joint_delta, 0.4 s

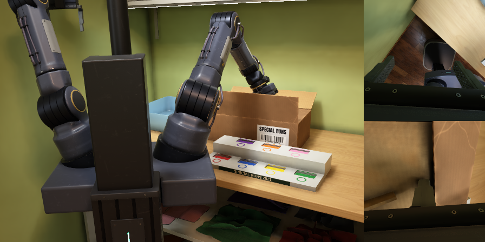R joints 11 47 -29 73 -31 60 21, 457 -551 119, -28 -42 -86, -47 -73 50, 0. L joints -12 19 1 51 -22 113 5, 457 264 504, 0 0 -100, 0 -100 0, 110. Torso joints 566. Base. Camera -997 -123 565, 95 -3 -30, -4 -100 -4

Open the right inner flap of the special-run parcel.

R510483499502498498479500 L500500500501500500500500 B500500500
